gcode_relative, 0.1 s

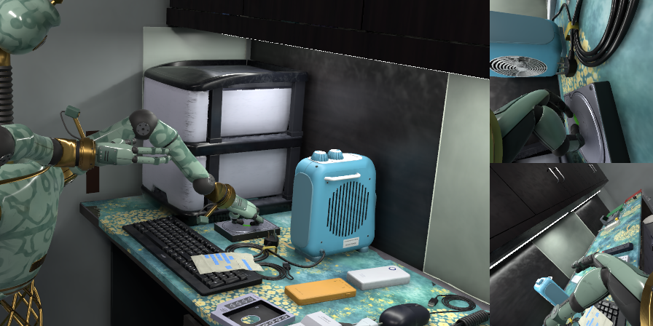R 352 56 302, 41 91 -4, 91 -41 -8, 81, tips 13 -10 103, 18 89 104, 3 90 105. L 486 443 22, -4 68 -73, -100 -9 -3, 7, tips 14 -25 90, 15 -53 92, 5 -37 57. Camera 828 -1213 630, -20 95 -25, 97 22 5

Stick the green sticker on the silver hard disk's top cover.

T2 G91 G1 X0.0 Y0.0 Z0.0 A0.0 B0.0 C0.0 S12.3
T2 M100 (thumb) 0.0 1.0 0.9
T2 M100 (index) 0.0 -2.1 0.1
